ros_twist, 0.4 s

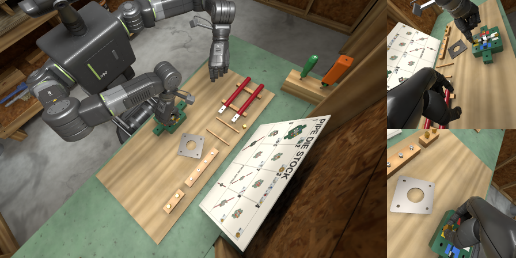R 487 6 78, 1 29 -96, -2 -96 -29, 1, tips 15 35 124, 17 57 126, 7 45 63, -10 42 56, -22 42 51. L 505 249 129, 0 0 -100, -50 86 0, 21, tips 15 -22 124, 15 -73 126, 6 -43 74, -10 -40 66, -22 -39 59. Base. Camera 819 -164 742, -33 25 -91, 76 64 -10

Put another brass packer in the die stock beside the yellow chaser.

right_twist: {linear: {x: -0.003, y: -0.001, z: -0.012}, angular: {x: -0.02, y: 0.01, z: -0.02}}
right_gripper: {position: 0.000}
right_thumb: {thumb_x: 0.000, thumb_y: 0.000, thumb_z: 0.000}
right_index: {index_x: 0.000, index_y: 0.000, index_z: 0.000}
right_middle: {middle_x: 0.000, middle_y: 0.000, middle_z: 0.000}
right_ring: {ring_x: 0.000, ring_y: 0.000, ring_z: 0.000}
right_little: {little_x: 0.000, little_y: 0.000, little_z: 0.000}
left_twist: {linear: {x: 0.000, y: 0.000, z: 0.000}, angular: {x: 0.00, y: 0.00, z: 0.00}}
left_gripper: {position: 0.021}
left_thumb: {thumb_x: 0.000, thumb_y: 0.000, thumb_z: 0.000}
left_index: {index_x: 0.000, index_y: 0.000, index_z: 0.000}
left_middle: {middle_x: 0.000, middle_y: 0.000, middle_z: 0.000}
left_ring: {ring_x: 0.000, ring_y: 0.000, ring_z: 0.000}
left_little: {little_x: 0.000, little_y: 0.000, little_z: 0.000}
cmd_vel: {linear: {x: 0.000, y: 0.000}, angular: {z: 0.000}}
